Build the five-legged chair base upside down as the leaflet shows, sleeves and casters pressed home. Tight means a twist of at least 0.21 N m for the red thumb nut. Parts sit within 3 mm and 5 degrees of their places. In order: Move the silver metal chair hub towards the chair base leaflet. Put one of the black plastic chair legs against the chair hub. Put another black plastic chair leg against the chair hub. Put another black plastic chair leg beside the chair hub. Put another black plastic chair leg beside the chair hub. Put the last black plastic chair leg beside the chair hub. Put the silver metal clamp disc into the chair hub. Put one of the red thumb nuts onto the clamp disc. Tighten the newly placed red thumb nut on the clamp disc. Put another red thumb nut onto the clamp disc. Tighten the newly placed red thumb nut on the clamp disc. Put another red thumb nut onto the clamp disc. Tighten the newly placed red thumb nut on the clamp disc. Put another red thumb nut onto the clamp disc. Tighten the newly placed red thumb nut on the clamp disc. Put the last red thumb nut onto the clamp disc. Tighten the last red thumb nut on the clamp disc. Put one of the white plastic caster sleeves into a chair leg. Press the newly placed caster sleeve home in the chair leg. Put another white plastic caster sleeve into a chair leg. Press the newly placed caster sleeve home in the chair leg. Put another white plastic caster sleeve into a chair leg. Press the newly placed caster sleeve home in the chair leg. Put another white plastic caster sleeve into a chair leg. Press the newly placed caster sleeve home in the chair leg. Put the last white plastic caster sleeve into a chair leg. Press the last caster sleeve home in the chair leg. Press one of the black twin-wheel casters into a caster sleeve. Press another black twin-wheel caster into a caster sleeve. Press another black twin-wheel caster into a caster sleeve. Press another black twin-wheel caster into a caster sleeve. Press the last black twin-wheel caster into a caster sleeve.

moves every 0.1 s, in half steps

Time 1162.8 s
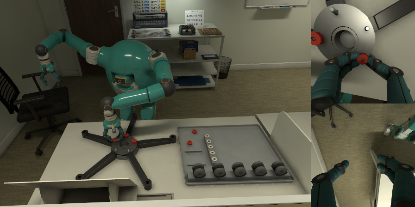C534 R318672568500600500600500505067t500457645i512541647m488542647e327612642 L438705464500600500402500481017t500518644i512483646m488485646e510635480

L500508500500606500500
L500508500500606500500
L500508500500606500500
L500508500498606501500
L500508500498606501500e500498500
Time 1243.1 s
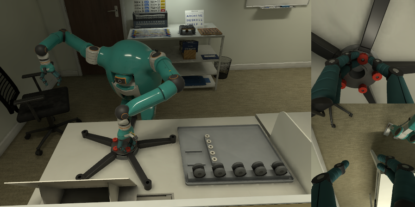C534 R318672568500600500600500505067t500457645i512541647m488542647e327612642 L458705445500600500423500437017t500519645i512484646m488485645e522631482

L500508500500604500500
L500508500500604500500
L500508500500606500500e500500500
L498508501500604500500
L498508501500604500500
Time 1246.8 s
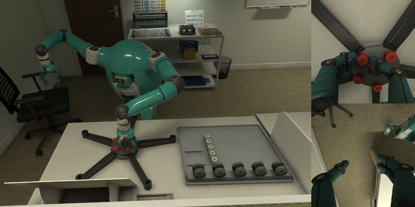C534 R318672568500600500600500505067t500457645i512541647m488542647e327612642 L458705445500600500404500527031t500525645i512476647m488477646e522632482

L500500500500392500500
L499500498501392502500
L499500498501392502500
L502500499500392500500
L502500499500392500500
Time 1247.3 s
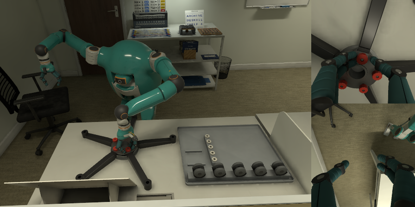C534 R318672568500600500600500505067t500457645i512541647m488542647e327612642 L458705445500600500434500424031t500525645i512476647m488477646e521631482

L500500500500392500500e498490501
L500500500501392502500
L502500499501392502500
L503502501500392500500
L500500500500394500500
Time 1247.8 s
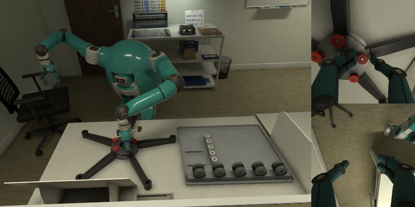C534 R318672568500600500600500505067t500457645i512541647m488542647e327612642 L459705445500600500531500405031t500525645i512476647m488477646e521630482

L500500500501394502500
L500500500501392502500e497492499
L501500502501392502500
L501498502500400500500
L503500501502438499500
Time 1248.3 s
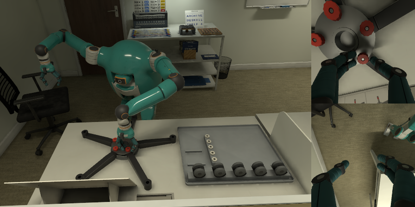C534 R318672568500600500600500505067t500457645i512541647m488542647e327612642 L459705445500600500595500470031t500525645i512476647m488477646e521629482

L502502499500478500500
hold
L500500500
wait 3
L500498500
hold
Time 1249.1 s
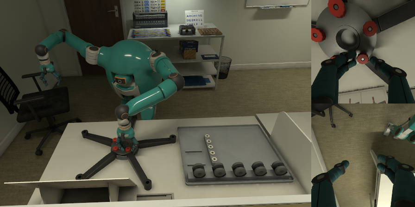C534 R318672568500600500600500505067t500457645i512541647m488542647e327612642 L459705445500600500596500474031t500525645i512476647m488477646e521629482

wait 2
Lt500496500i500505500m500504500
L500500500500502500500
Li500505500
L498500501500504500500t500496500i500505500m500504500
L498500501500506500500i500505500m500504501
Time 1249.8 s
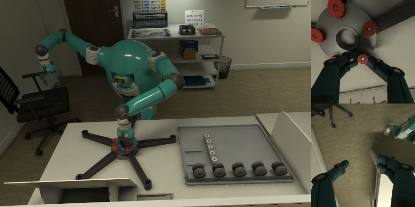C534 R318672568500600500600500505067t500457645i512541647m488542647e327612642 L459705445500600500596500472023t500521645i512481647m488481646e521629482

L500500500500510500500t500501501i500505500
L500500500500524500500t500501500i500500499m500505500
L500502500500542500500m500506500
L500504500500566500500t500492497i500507497m500505498
L502504499500588500500t500477491i500519494m500514494
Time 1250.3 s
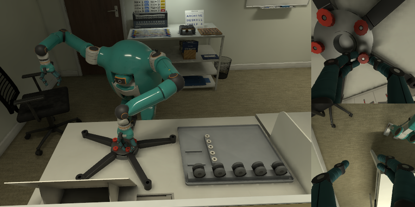C534 R318672568500600500600500505067t500457645i512541647m488542647e327612642 L458705445500600500581500442021t500522645i512482646m488486647e521629482

L502504499499596498500t500467483i500528488m500522489
L500506500499598498500t500463478i500532484m500527485e497500499
L501506502499598498500i500533484m500527486
L503508501499598498500t500465479
L503508501499598498500m500526487
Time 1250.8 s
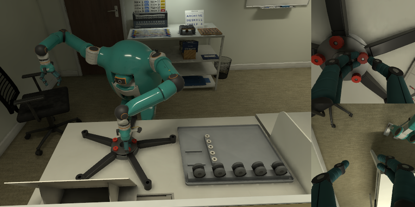C534 R318672568500600500600500505067t500457645i512541647m488542647e327612642 L458705445500600500503500400016t500518644i512483646m488487645e521630482

L502510499499598498500
L502512499499598498500
L502512499499598498500
L502514499499598498500e497502499
L502514499500600500500
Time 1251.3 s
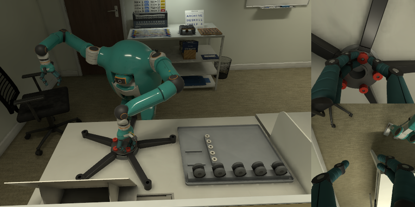C534 R318672568500600500600500505067t500457645i512541647m488542647e327612642 L458705446501600500421500438016t500518644i512483646m488487645e521631482

L502512499500600500500
L502512499500598500500
L501512497498598501500
L501512497498600501500
L500512500500600500500e500502500
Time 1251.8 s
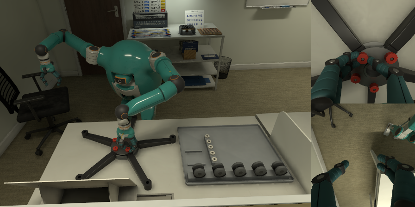C534 R318672568500600500600500505067t500457645i512541647m488542647e327612642 L458706446500600499404500527016t500518644i512483646m488487645e522632482

L500514500500592500500
L500512500500558500500
hold
hold
hold
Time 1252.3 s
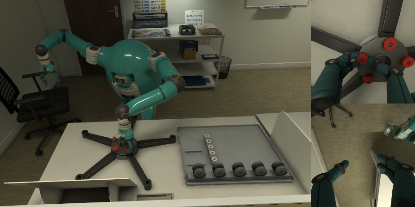C534 R318672568500600500600500505067t500457645i512541647m488542647e327612642 L459706446500600499424501565015t500518644i512483646m488487645e522632482

L500512500502532499500
L500510500502562499500
L501510502500572500500
L503508501500570500500t500466480i500533483m500525487
L501508502502544499500
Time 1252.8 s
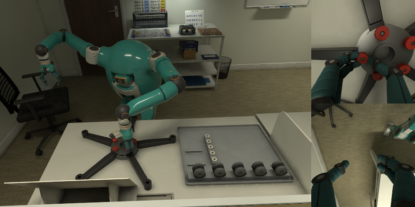C534 R318672568500600500600500505067t500457645i512541647m488542647e327612642 L459706446500600499464501593015t500518644i512483647m488489645e523632482

L498508501503516501500
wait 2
Lt500473486i500527488m500518492
Lt500490497i500510497m500506498
Lt500501500i500499500m500499500
Lt500502500i500498500m500498500
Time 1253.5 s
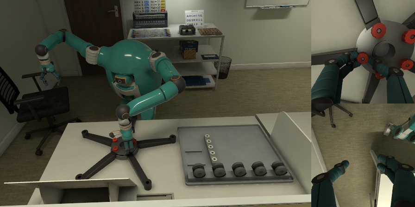C534 R318672568500600500600500505067t500457645i512541647m488542647e327612642 L459706446500600499470500595018t500519645i512481647m488488645e523632482

Lt500503500i500498500m500497500
Lt500503500i500497500m500496500
Lt500508500i500493499m500487501
Lt500508501m500485502
Lt500509501i500496500m500487501
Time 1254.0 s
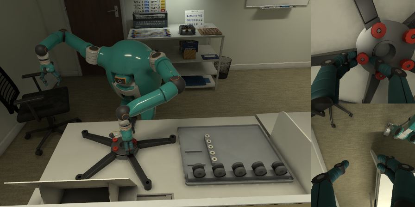C534 R318672568500600500600500505067t500457645i512541647m488542647e327612642 L459706446500600500470500596031t500524644i512475646m488477646e523633482

Lt500509502m500496501
L499500503t500510502m500501500
L499498503500500500500t500510502i500501500
L498496501t500510502
L499496498
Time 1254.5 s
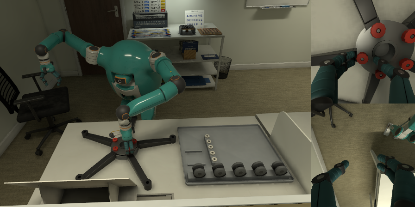C534 R318672568500600500600500505067t500457645i512541647m488542647e327612642 L459706446500600500471500596043t500533646i512474647m488474647e523633482

L500496500t500498500
L500488500t500493499
L500476500t500492499
L500466500
L501464502
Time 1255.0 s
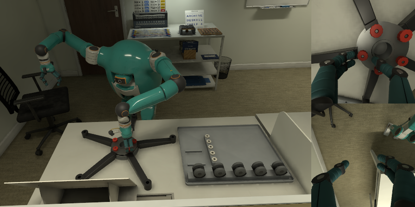C534 R318672568500600500600500505067t500457645i512541647m488542647e327612642 L459701446500600500470500596037t500528645i512474647m488474647e523630482

L500478500
hold
hold
L500500500
L505500502500498500500
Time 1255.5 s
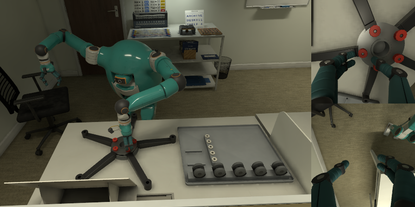C534 R318672568500600500600500505067t500457645i512541647m488542647e327612642 L459698446500600500470500595036t500527645i512474647m488474647e524629482

L525500505500492500500t500495499i500504499m500503499
L552500508500482500500t500498500i500502500m500502500e545486516
L579500512500474500500t500495499i500504499m500504499
L596498514500468500500t500501501i500500501m500500501
L602500515500464500500
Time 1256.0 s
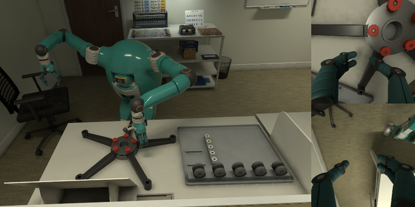C534 R318672568500600500600500505067t500457645i512541647m488542647e327612642 L478698448500600499450501586031t500524645i512477646m488476646e538626488

L604498516500464500500
L604498516501464502500t500501500i500499500
L604500516501464502500
L604500516502464499500
L604498516502464499500
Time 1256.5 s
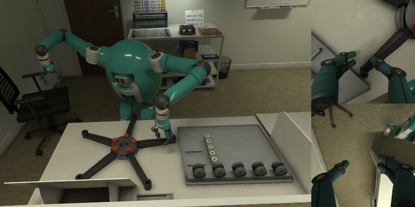C534 R318672568500600500600500505067t500457645i512541647m488542647e327612642 L507697453500600500423500564033t500526646i512475647m488475647e557622503

L604498516500464500500
L604498516500464500500
L604500516502466499500
L604500516502466499500
L604500516500464500500
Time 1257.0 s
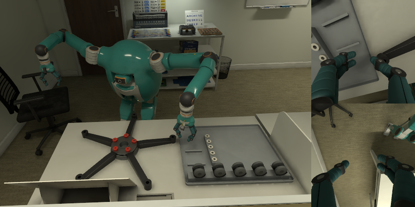C534 R318672568500600500600500505067t500457645i512541647m488542647e327612642 L533697457500600500407500538033t500526646i512475647m488475647e569617519

L604498516500464500500
L604498516500464500500
L602500515500466500500
L592504514500470500500e512496530
L575508512499474498500
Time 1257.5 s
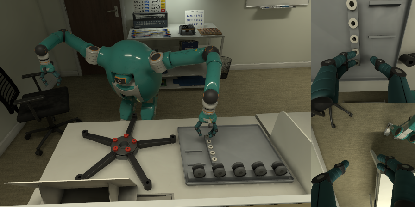C534 R318672568500600500600500505067t500457645i512541647m488542647e327612642 L563697462500600500400500503033t500526646i512475647m488475647e574612531

L541514505499484498500
L518520504
L504514500
L500504500500500500500
hold
L500500500
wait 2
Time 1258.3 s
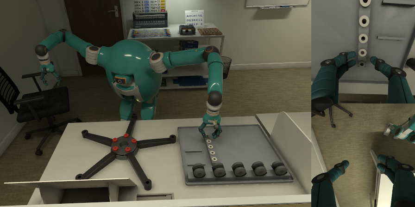C534 R318672568500600500600500505067t500457645i512541647m488542647e327612642 L567700462500600499400500498033t500526646i512475647m488475647e574613531

hold
L501516497
L503532496
L503538496
L502534499
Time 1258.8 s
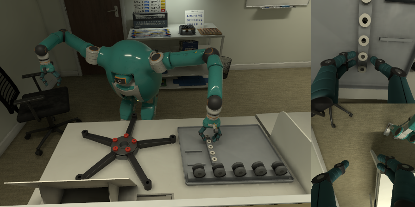C534 R318672568500600500600500505067t500457645i512541647m488542647e327612642 L568707461500600500400500498033t500526646i512475647m488475647e573614529

L500524500500498500500
L500516500
hold
hold
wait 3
Lt500495500i500505500m500506500
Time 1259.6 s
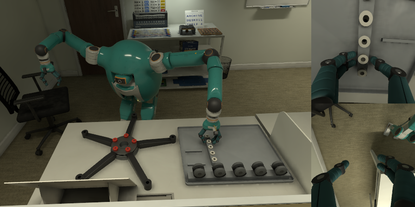C534 R318672568500600500600500505067t500457645i512541647m488542647e327612642 L568710462500600500400500497033t500526646i512475647m488475647e573615527

hold
Lt500495500i500505500m500506500
Lt500495500i500506500m500506500
Lt500495500i500506500m500506500
Lt500499500i500506500m500501500
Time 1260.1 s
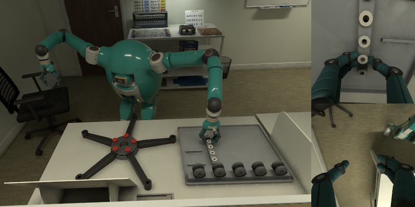C534 R318672568500600500600500505067t500457645i512541647m488542647e327612642 L568709462500600500400500497020t500519646i512483647m488482648e573615527

Lt500498499i500501499m500503499
Lt500493497i500504498m500506497
Lt500492497m500507498
Lt500491497i500505498m500507498
Lt500491497i500506498m500507498
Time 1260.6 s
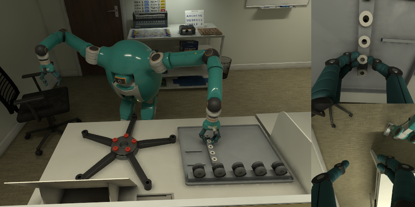C534 R318672568500600500600500505067t500457645i512541647m488542647e327612642 L568709462500600500400500497017t500518645i512484646m488484647e573615527

Lt500491497i500507498m500508497
L500502500t500490497m500509497
L500490500
L500470500t500488496i500508497m500510497
L500454500
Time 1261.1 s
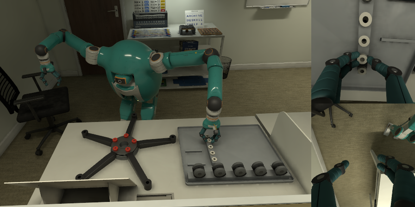C534 R318672568500600500600500505067t500457645i512541647m488542647e327612642 L568706462500600500400500497016t500517645i512484646m488484647e573614528

L498448501t500487495i500510497m500511497
L481454503503500501500
L447470506t500486494i500511496m500513495
L416482509504500500500t500485494
L402486512504500500500t500484493i500511495m500514494
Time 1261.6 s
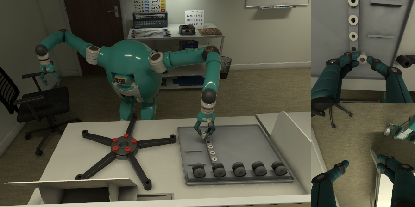C534 R318672568500600500600500505067t500457645i512541647m488542647e327612642 L557696463500600501400500497015t500517645i512485646m488484647e574612531

L398488512504500500500
L395488512505500502500t500482492i500512495m500515494
L397488511505498502500
L397488511505498502500t500481491i500513495m500516494
L395488512505500502500
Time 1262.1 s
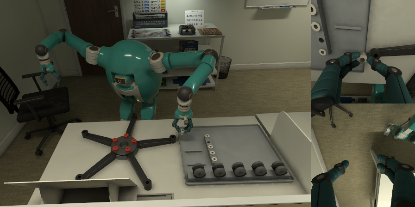C534 R318672568500600500600500505067t500457645i512541647m488542647e327612642 L528693466500600506400500497014t500517645i512486646m488485647e570615522

L398488512505500502500t500480490i500514495m500517493
L398488512e467510447
L396490513504500500500e460508442
L395492512505500502500
L395494512505498502500
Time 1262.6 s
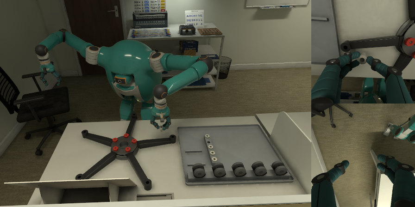C534 R318672568500600500600500505067t500457645i512541647m488542647e327612642 L500690470500599510400500497014t500516645i512485646m488484647e560618507

L397494511505498502500
L398496512
L396498513504500500500e426510444
L396500513505500502500e421508447
L395500512505500502500e417512452
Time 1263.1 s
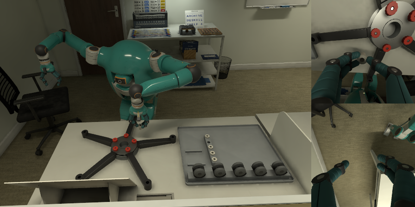C534 R318672568500600500600500505067t500457645i512541647m488542647e327612642 L471689474499599514400500496014t500516645i512485646m488484647e541622490

L397502511e413514456
L396504513503498501500e409512463
L396506513505498502500e409510470
L397506511
L398508512503500501500
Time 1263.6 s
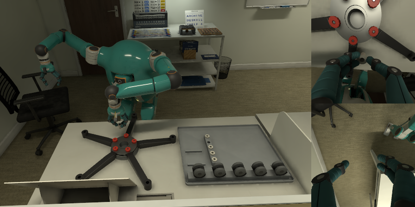C534 R318672568500600500600500505067t500457645i512541647m488542647e327612642 L442690477499598519400500495014t500516645i512485646m488484647e515625481

L398510512504500500500
L398510512505500502500
L398510512504498503500
L395510512503498501500
L395510512503500501500
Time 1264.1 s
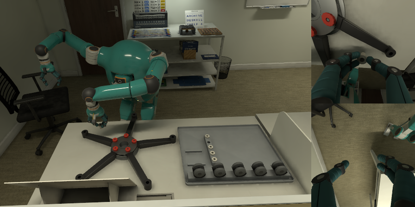C534 R318672568500600500600500505067t500457645i512541647m488542647e327612642 L413693480499597523400500494014t500516645i512485646m488484647e487630481

L398510512503500501500
L404512511504500503500
L416514509
L442518506501498502500
L472522504500498500500
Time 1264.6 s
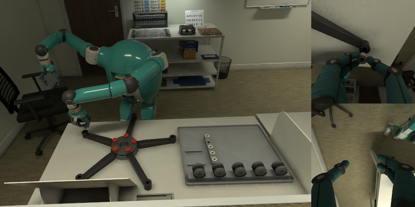C534 R318672568500600500600500505067t500457645i512541647m488542647e327612642 L390696483498597526400500494014t500516645i512485646m488484647e462634490

L493518499
hold
L502502499
Lt500481492i500515494m500518492
hold
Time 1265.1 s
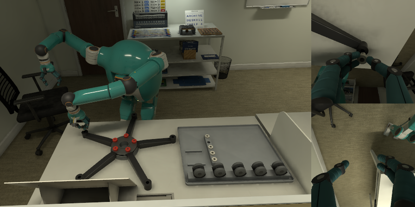C534 R318672568500600500600500505067t500457645i512541647m488542647e327612642 L388699484498597526400500494014t500516645i512485646m488484647e461636490

hold
L499506498502502495500
L497510499505504488500
L498512501505504488500
L499512503502502492500
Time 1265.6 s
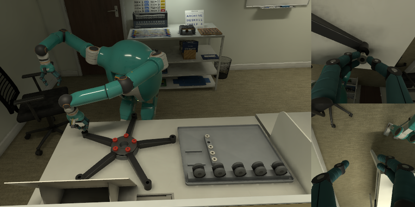C534 R318672568500600500600500505067t500457645i512541647m488542647e327612642 L388700484504596528400505496014t500516645i512486646m488485646e455637494

L501510502500502496500
L502508499
L499506498
L499506498
hold
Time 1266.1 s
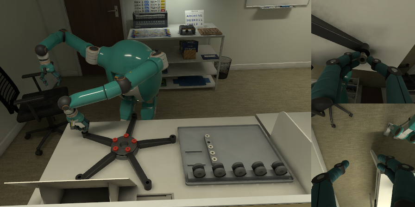C534 R318672568500600500600500505067t500457645i512541647m488542647e327612642 L388703484507596528400508497014t500516645i512486646m488485646e453638495

L501502497
L501502497
L501504497
L501504502493500499500
L500504504483500498500
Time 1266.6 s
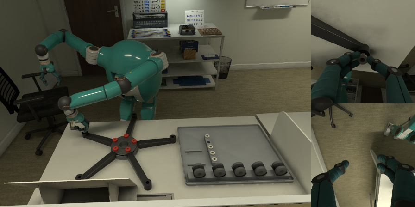C534 R318672568500600500600500505067t500457645i512541647m488542647e327612642 L388703483507596526400508497014t500517645i512486646m488485646e453638495

L499504507478500498500
L500504509479500500500
L500506509479500500500t500480491i500513495m500516494
L500508509478500498500
L501512506486498499500
